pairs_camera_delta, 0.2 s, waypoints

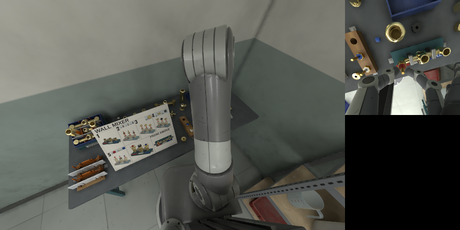R 262 13 853, 6 59 81, 99 -14 2, 15, tips 0 -20 176, 30 124 157, 0 18 178, -30 124 157. Camera 819, 0 -59 -80

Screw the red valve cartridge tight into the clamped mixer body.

position x=+1 y=-1 z=+0 rotation rx=+0.1 ry=-14.4 rz=-19.2 grip=-8 thumb thumb_x=+0 thumb_y=+5 thumb_z=+0 index index_x=+0 index_y=+0 index_z=+0 middle middle_x=+0 middle_y=-4 middle_z=+0 ring ring_x=+0 ring_y=+0 ring_z=+0
